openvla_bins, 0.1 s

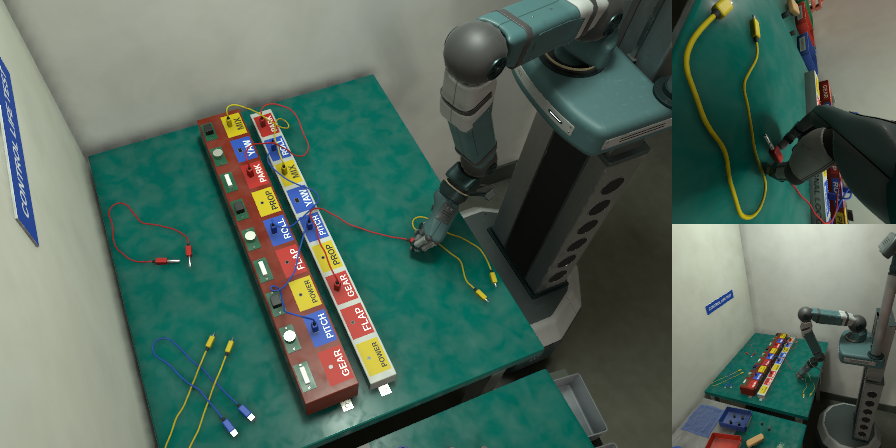R 183 36 1430, -45 36 82, -32 79 -52, 15, tips 15 26 125, 15 67 125, 6 44 74. Base. Camera 1226, 0 -55 -83

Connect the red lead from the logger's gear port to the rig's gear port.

128 128 128 128 128 128 35 128 130 128 128 126 128 128 128 128 128 128 128
